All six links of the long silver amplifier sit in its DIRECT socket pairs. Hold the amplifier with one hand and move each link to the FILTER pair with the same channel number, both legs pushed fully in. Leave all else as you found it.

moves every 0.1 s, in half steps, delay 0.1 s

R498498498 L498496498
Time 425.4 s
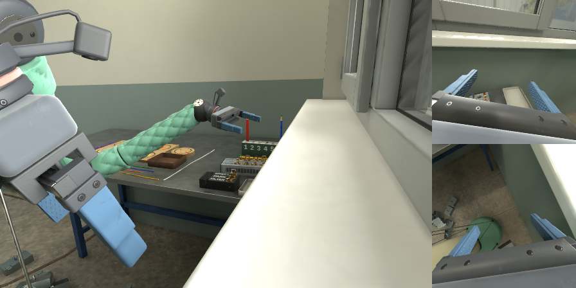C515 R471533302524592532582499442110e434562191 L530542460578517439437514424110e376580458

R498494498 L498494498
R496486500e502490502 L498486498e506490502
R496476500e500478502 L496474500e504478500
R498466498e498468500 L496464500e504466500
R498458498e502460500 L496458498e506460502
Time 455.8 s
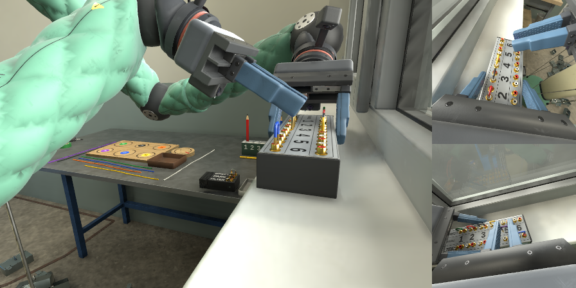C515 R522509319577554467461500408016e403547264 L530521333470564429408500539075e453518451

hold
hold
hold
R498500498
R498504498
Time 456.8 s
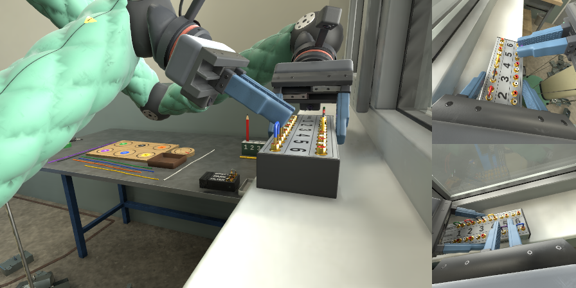C515 R520512320577554466460500408016e401548263 L530521333470564429408500539075e454518451

hold
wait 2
R498504500502500502510
R498504500502500502506
hold
hold
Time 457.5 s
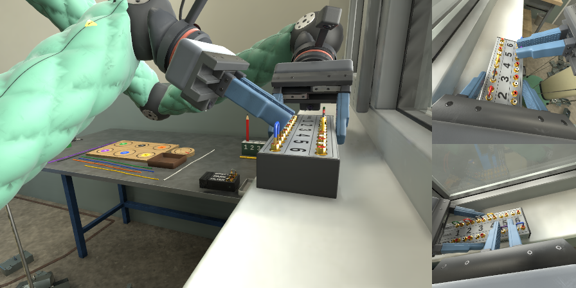C515 R520513320577554466460500408016e401548263 L530521333470564429408500539075e454518451

R498496498
hold
R500486496
R506468494
R518464503500498498500
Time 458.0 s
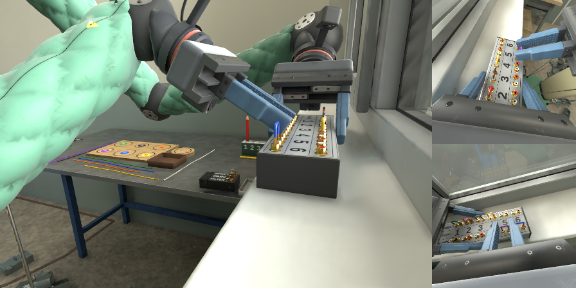C515 R521513320577555467460500408022e401548263 L530521333470564429408500539075e454518451

R535478520
R542496525500500498500
R539504517
R526512504498500498500
R518516495
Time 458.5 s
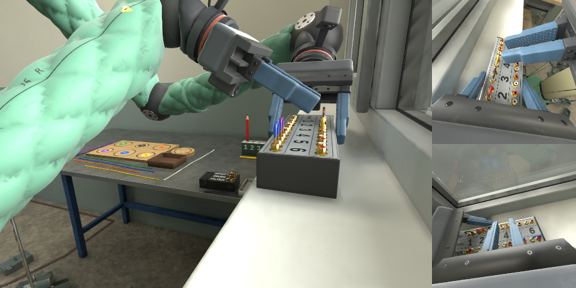C515 R530509324577554467461500408022e410545267 L530521333470564429408500539075e454518451

R510518493
R506516494
R500510498
R498504498
hold
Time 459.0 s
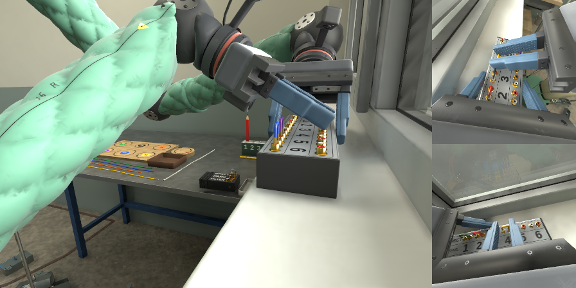C515 R533514323578553467461500408022e410545266 L530521333470564429408500539075e453518451

hold
hold
R498496500500500500478
hold
hold
hold
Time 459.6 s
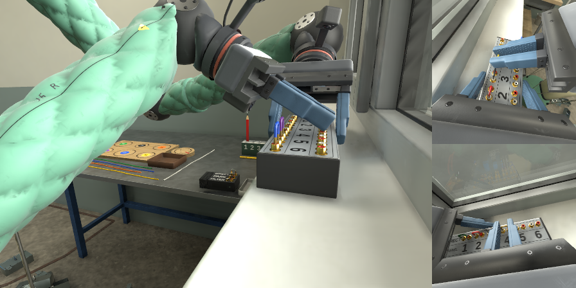C515 R534514323578553466461499408016e410545266 L530521333470564429408500539075e454518451

R498494500
R498486500
R498478500e509496515
R498468500e513496515
R492468501
R482480505
R469490510
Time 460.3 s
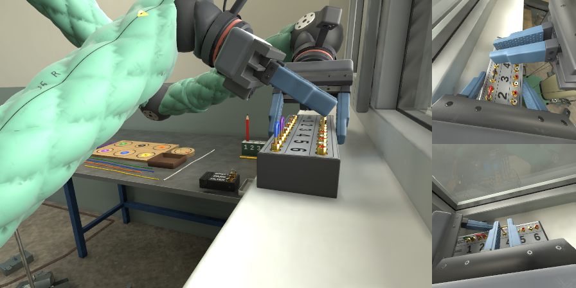C515 R533509324578553467461500408016e411544268 L530521333470564429408500539075e454518451

R455498515
R455502515
R467506510
R482506505
hold
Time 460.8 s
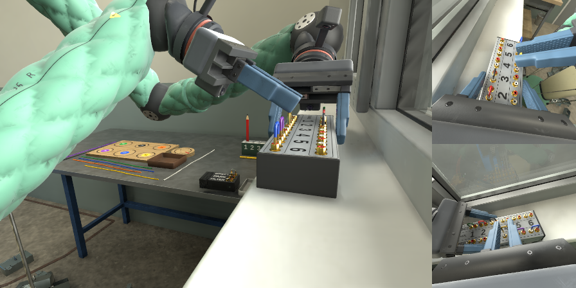C515 R524510327578553467461500408016e406546268 L530521333470564429408500539075e454518451

hold
hold
R498500500
R498502500
R498506498 L494500498
R498508498 L494494498
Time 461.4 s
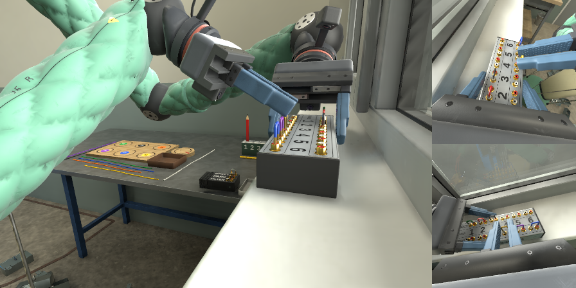C515 R524510328578553467461500408016e406546269 L530521333470564429408500539075e454518451

R498512498
R496514500
R496512500502500500500 L494494498500500500500
R498506500
hold
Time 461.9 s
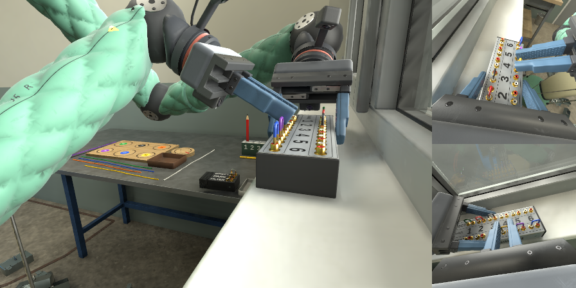C515 R524513327578552466460500408016e404547268 L529521333470564429408500539075e453518451

hold
R500504500500498500510 L496496496500500500520
R500504500500498500506
R500504500502500502500
hold
hold
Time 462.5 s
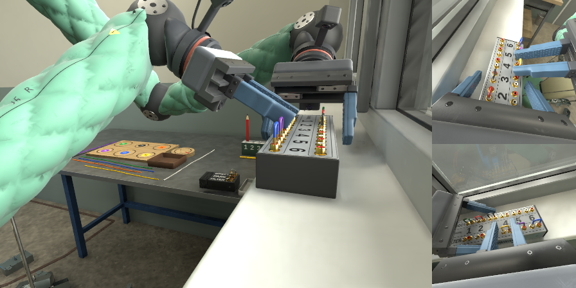C515 R524514327578553467461500408026e404547267 L529521332470564429408500539095e454518451

hold
R498486498 L499496508
R504468494 L507496520498500500500
R518464503500500498500 L514496537496500502500
R535478520e555478512 L519494549494500504500e493494514
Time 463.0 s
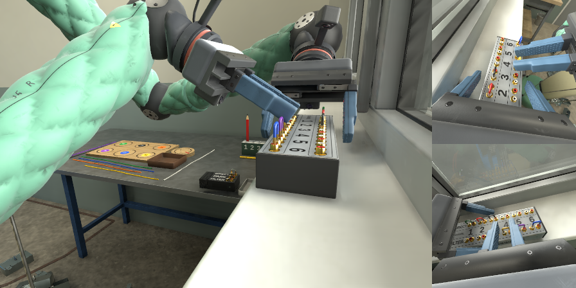C515 R525511327578553467461500408022e406546268 L530521335470563429408501539095e453517452

R542494527498500498500e555478510 L522498558494500504500e493494514
R539504515e538484506 L522504556494500502500
R528512502500500498500 L521508551494500502500
R518516495 L513510539496500502500
R509516493 L507510522498500502460
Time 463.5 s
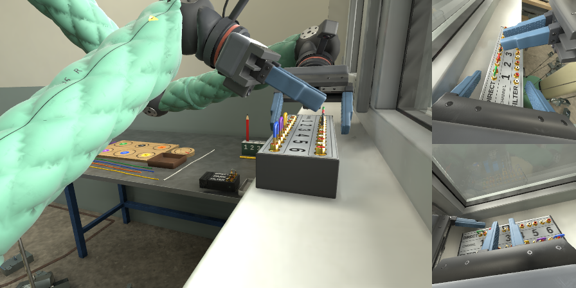C515 R535510331579552466460500408022e415543270 L537522349468558425408500539095e450515457

R505514492 L501502510500500500460
R502512496 L500498502500500500460
L498496498500500500460
L498496498500500500490
L498496498500500500490
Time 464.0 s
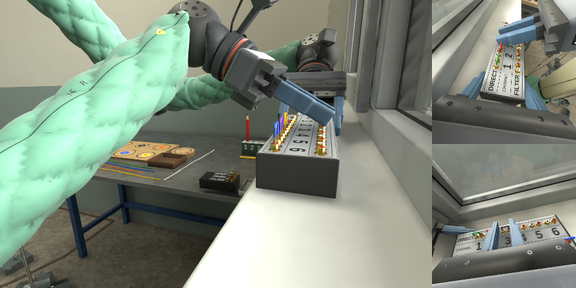C515 R537514331579552466461500408022e415543269 L538523352468557424408500539075e449515458

L498496498500500500490
hold
hold
R496496500 L496502500
R496496500500500500478 L496508500
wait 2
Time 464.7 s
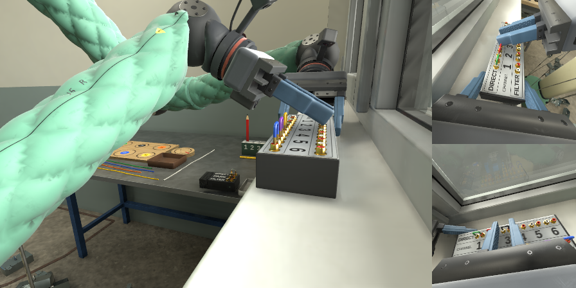C515 R536514331579552466460500408017e415543269 L538523352468557424408500539075e449515458

R498498500 L496508498
hold
R498492500
R498484500
R498474500
R496468500
R488472503
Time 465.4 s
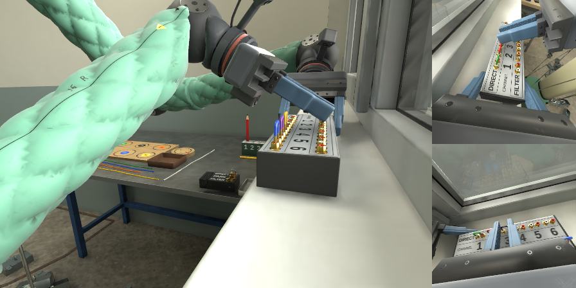C515 R537512331578552466460500408016e416542269 L538523353468557424408500539075e449515458

R478486507
R461496513e503500492
R451500517
R461504511 L496508498
R475504508
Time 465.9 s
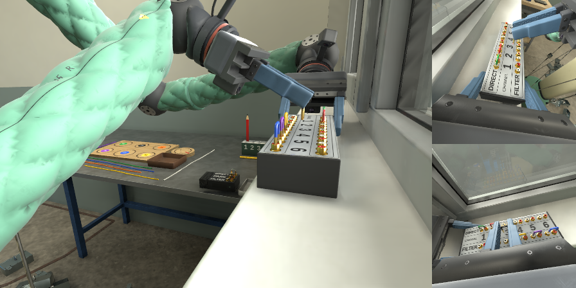C515 R529509334579551466461500408016e415543268 L538523353468557424408500539075e449515458

R488502503
hold
hold
hold
R500500500
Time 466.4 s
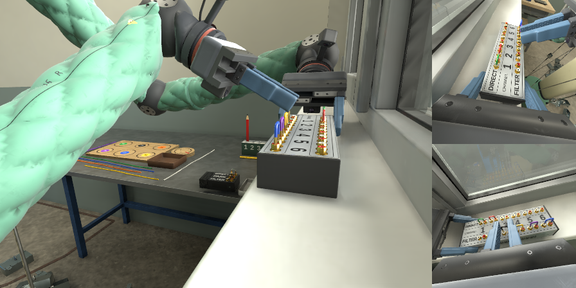C515 R526510335579552466461500408016e413543269 L538523353468557424408500539075e449515458

R500502500
R500506498
R498508498
R498512498
R498514500
